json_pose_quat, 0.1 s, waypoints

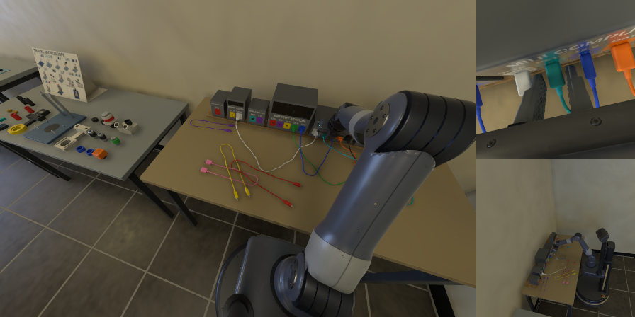R 668 -45 60, 49 0 -87, 1 -100 0, 25. Base. Camera 12 177 593, 58 19 -79, 31 -95 0
{"arm": {"position": [0.668, -0.045, 0.060], "rotation": [0.001, 0.967, 0.003, 0.256], "gripper": 0.025}, "base": [0.000, 0.000, 0.000]}

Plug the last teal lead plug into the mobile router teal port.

{"arm": {"position": [0.663, -0.046, 0.071], "rotation": [0.002, 0.965, 0.003, 0.263]}}
